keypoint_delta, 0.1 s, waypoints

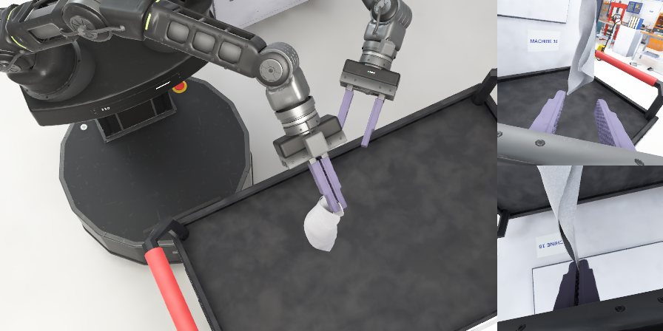R 86 1347 506, 38 57 -73, 89 0 46, 2. L 132 1492 700, -33 28 -90, -94 1 35, 45. Camera 2539, -4 92 39, 100 5 0

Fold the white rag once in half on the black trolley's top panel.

R501500498502501503494501498 L499501499500498500500498501
